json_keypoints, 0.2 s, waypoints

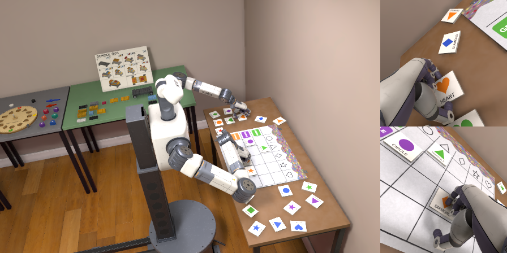R 410 -18 19, -11 0 -99, 99 0 -11, 37, tips 15 10 115, 15 82 113, 6 43 74, -10 41 65, -22 39 59. L 538 403 4, -1 0 -100, -100 -2 1, 35, tips 15 -12 112, 15 -80 111, 6 -43 71, -10 -40 63, -21 -40 57. Base. Camera 47 -1416 1474, 6 78 -63, 98 -16 -11
{"right": {"points": [423.0, -18.5, 138.7, 381.6, -17.9, 22.5, 438.7, -18.0, 16.3], "thumb": [14.9, 10.1, 115.2], "index": [14.9, 81.7, 113.5], "middle": [6.1, 43.4, 73.7], "ring": [-9.9, 40.6, 65.5], "little": [-21.6, 39.3, 59.4]}, "left": {"points": [539.8, 402.9, 123.8, 511.1, 402.4, 4.1, 565.9, 403.5, 3.5], "thumb": [14.8, -12.0, 112.0], "index": [15.2, -80.0, 111.3], "middle": [6.2, -43.5, 70.9], "ring": [-10.1, -40.3, 62.9], "little": [-21.5, -40.0, 56.8]}, "base": [0.0, 0.0, 0.000]}

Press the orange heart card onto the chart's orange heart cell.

{"right": {"points": [422.9, -18.0, 144.5, 378.8, -18.2, 29.1, 437.0, -18.2, 21.8], "thumb": [14.9, 10.4, 114.7], "index": [15.1, 83.9, 115.8], "middle": [6.1, 43.4, 73.8], "ring": [-9.9, 39.8, 66.0], "little": [-21.3, 39.3, 59.6]}, "left": {"points": [539.5, 403.0, 134.8, 512.5, 402.4, 15.0, 564.6, 403.5, 14.6], "thumb": [15.4, -14.2, 111.6], "index": [15.3, -79.2, 111.8], "middle": [6.2, -43.5, 70.8], "ring": [-10.1, -40.4, 62.8], "little": [-21.2, -40.0, 56.6]}, "base": [-0.3, 0.0, 0.000]}
